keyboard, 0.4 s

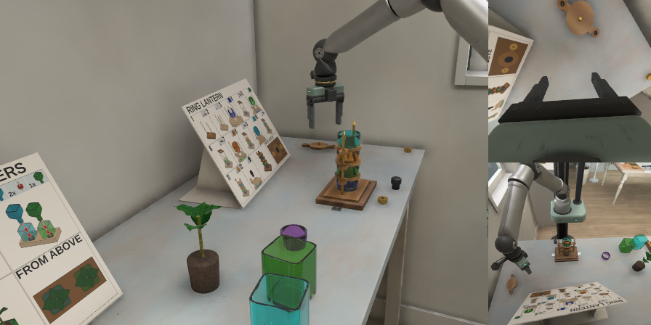R 242 365 1327, 0 100 -1, 95 0 32, 86. Base. Camera 489, -2 34 94, 100 6 0

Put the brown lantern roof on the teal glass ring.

> a2 f42 w83 q2
